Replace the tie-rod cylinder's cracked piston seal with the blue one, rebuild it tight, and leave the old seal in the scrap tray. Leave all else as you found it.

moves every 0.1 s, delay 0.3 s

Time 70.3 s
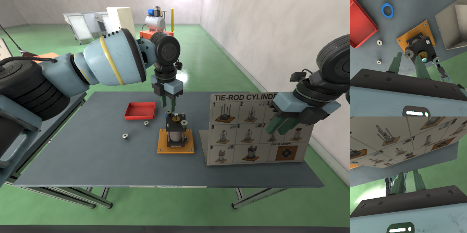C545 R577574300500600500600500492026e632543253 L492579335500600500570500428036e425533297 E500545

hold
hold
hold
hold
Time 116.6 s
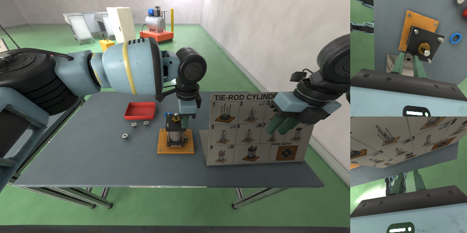C545 R577574300500600500600500492026e632543253 L507584319500600500486500599024e433528296 E500545

L500499499500440500500
L500499499499440500500e501490497
L500498499499440500500
L500498499500440500500
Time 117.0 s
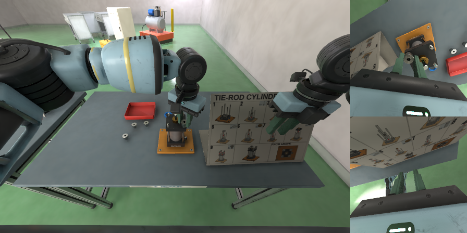C545 R577574300500600500600500492026e632543253 L507584319500600500420500560025e433525296 E500545

L500498500500440500500e503489497
L500498500500440500500
L500498500500440500500e502488496
L500499499500440500500
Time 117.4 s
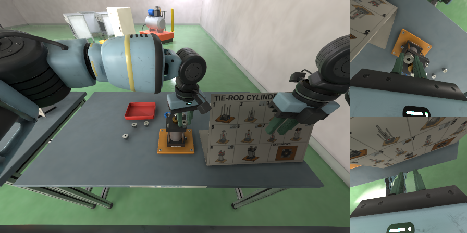C545 R577574301500600500600500492026e632543253 L507584319500600500407500465025e434522295 E500545

L500499500500446500500e503487495
L500497500500467500500
L500495500
hold
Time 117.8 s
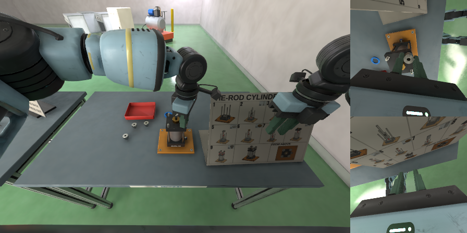C545 R577574301500600500600500492026e632543253 L507584319500600500469500405025e435517293 E500545

hold
L500499500
L500496500
L500491500
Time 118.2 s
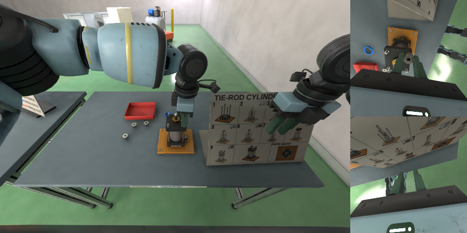C545 R577574300500600500600500492026e632543253 L507582319500600500487500401025e436514292 E500545

L497485500500503499500
L493480499500508499500
L482479499500521499500
L471484501499534498500
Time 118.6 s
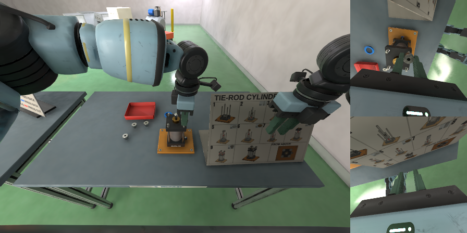C545 R577574300500600500600500492026e632543253 L507579319500600500486500401024e436513292 E500545

L462494504498543498500e462508499
L458505508498548498500e463513499
L457516512499551499500
L458525515499551500500e468538504
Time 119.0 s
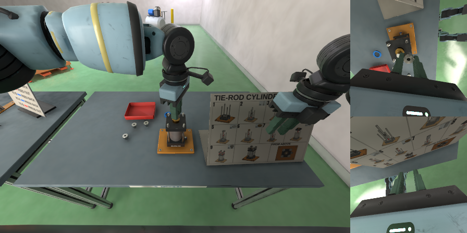C545 R577574300500600500600500492026e632543254 L498572319503600498451500413024e427512291 E500545

Re500500500 L460531518500550500500e473542504
L460538519501550501500e477539501
L463541519502550501500
L466543518502550500500
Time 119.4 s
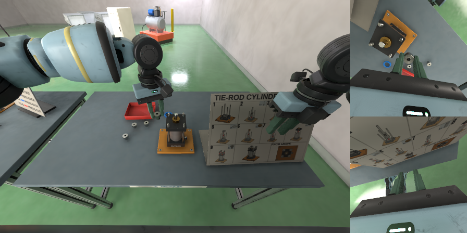C545 R577574300500600500600500492026e632543254 L482578324502600495408500462024e411522292 E500545

L469545516502549500500
L472545514502547499500
L479543510502538499500e490519496
L486540505502526499500
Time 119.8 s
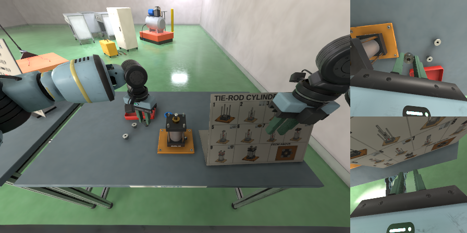C545 R577574301500600500600500492026e632543254 L464598334499600497410500543024e402537292 E500545

L494531502501514499500
L498524500500505500500
L500515500
L500508500
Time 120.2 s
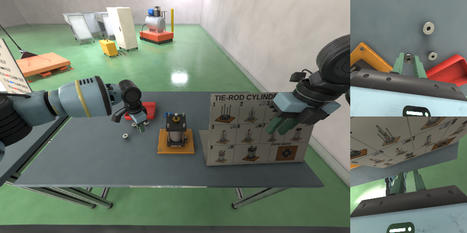C545 R577574300500600500600500492026e632543253 L456616337500600500441500580024e398547290 E500545

hold
L500500500500500500511
hold
hold
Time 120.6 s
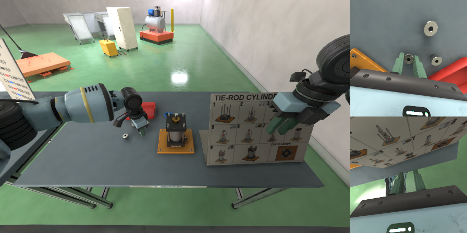C545 R577574300500600500600500492026e632543254 L456622337500600500442500582025e398551290 E500545

hold
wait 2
L500495500
L501489500
L502480500500501500500
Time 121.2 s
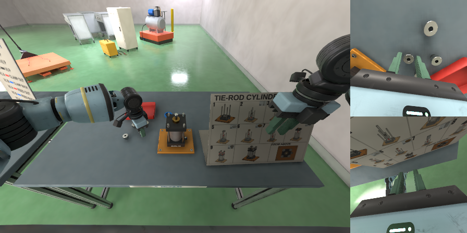C545 R577574300500600500600500492026e632543254 L456621337499600500442500582035e398551290 E500545

L505473499500503500500
L512466497499507501500e507480504
L521463495499513502540
L529460493499519502540
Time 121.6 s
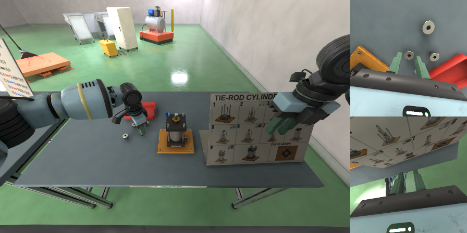C545 R577574300500600500600500492026e632543254 L457615337499600500443500582035e398549290 E500545

L533460491499524501540
L535460491500526500540
L536460491500526499534e524479506
L539463491500523498500e525481505
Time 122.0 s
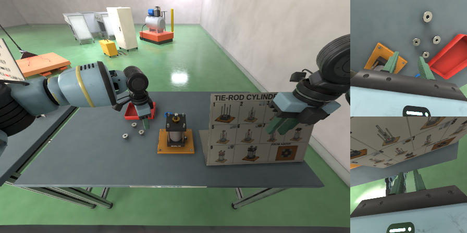C545 R577574300500600500600500492026e632543254 L466599335497600499463500593058e403540292 E500545

L542468491500518497500e528485505
L544476491500510498500e532489505
L541483493e536491505
L532491494e528495503
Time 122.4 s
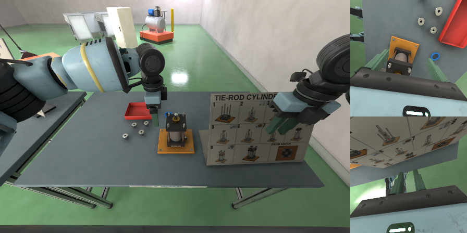C545 R577574300500600500600500492026e632543254 L482582330499600500499500600099e413532294 E500545

L521495497500498500500e519495501
L510499499
hold
L500500500
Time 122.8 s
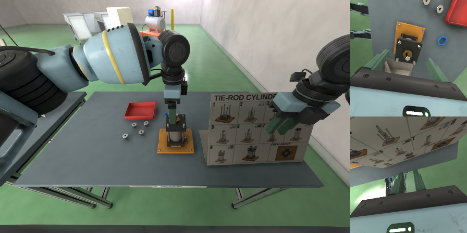C545 R577574301500600500600500492026e632543254 L497576327500600500504500600099e426528296 E500545

hold
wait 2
L500506500
L500512500
L499521500
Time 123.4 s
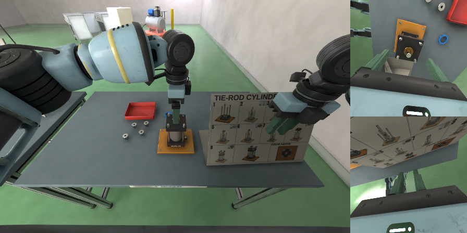C545 R577574300500600500600500492026e632543254 L500576327500600500503500600099e429527296 E500545

L499527500
L500527499
L500523500500499500500
L500516500
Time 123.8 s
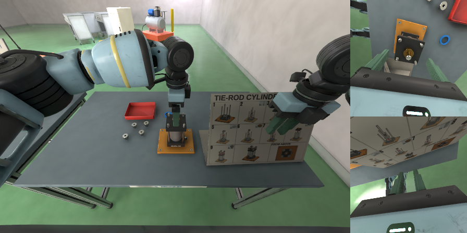C545 R577574300500600500600500492026e632543254 L499581327500600500503500600099e429530297 E500545

L500509500
L500503500
hold
L500500500500500500474
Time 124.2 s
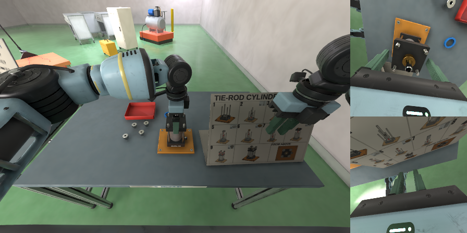C545 R577574300500600500600500492026e632543254 L500591327500600500502500600099e428536297 E500545

hold
hold
hold
hold
